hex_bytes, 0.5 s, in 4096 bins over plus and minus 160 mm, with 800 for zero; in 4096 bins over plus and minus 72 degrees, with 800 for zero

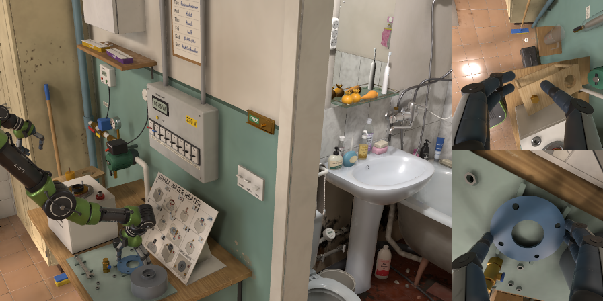R -353 1182 1612, 0 100 0, 91 0 -42, 113, tips 0 -66 147, 12 65 147, -12 65 147. L -866 911 2089, 11 94 33, 91 -22 35, 42, tips 0 30 146, 12 -28 146, -12 -29 147. Base. Camera 1207, 0 40 92, 100 -1 0

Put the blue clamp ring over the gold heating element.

7F67F9759800800800371800800800800800800800800800800800800800800800AAC800800800800800800800800800800800800
